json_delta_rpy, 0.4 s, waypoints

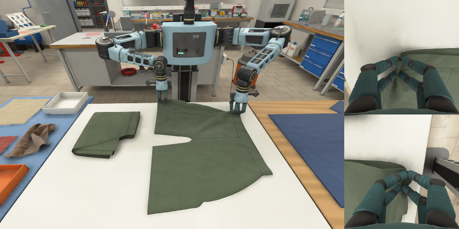R 325 -163 58, 5 0 -100, -100 0 -5, 0, tips 18 6 127, 19 18 129, -19 8 132, -19 -7 132. L 437 244 42, 5 0 -100, 100 0 5, 1, tips 18 5 127, 19 -12 128, -19 -16 129, -19 0 127. Base. Camera 1107 -108 571, -78 0 -62, 1 100 -1

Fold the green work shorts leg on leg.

{"right": {"position": {"x": -8.3, "y": -0.7, "z": 28.2}, "rotation": {"roll": -0.1, "pitch": 0.1, "yaw": -0.1}, "thumb": {"thumb_x": 0.1, "thumb_y": 22.3, "thumb_z": -18.6}, "index": {"index_x": 0.0, "index_y": -37.3, "index_z": -24.6}, "middle": {"middle_x": 0.0, "middle_y": -45.9, "middle_z": -42.0}, "ring": {"ring_x": 0.0, "ring_y": 45.7, "ring_z": -41.9}}, "left": {"position": {"x": -16.0, "y": -0.7, "z": 14.0}, "rotation": {"roll": -0.1, "pitch": 0.6, "yaw": 0.0}, "grip": 0.00, "thumb": {"thumb_x": 0.0, "thumb_y": -23.5, "thumb_z": -16.1}, "index": {"index_x": 0.0, "index_y": 35.8, "index_z": -26.3}, "middle": {"middle_x": 0.0, "middle_y": 39.6, "middle_z": -27.8}, "ring": {"ring_x": 0.0, "ring_y": -33.8, "ring_z": -31.0}}, "base": {"forward": 0.0, "left": -0.1, "turn_left": 0.0}}
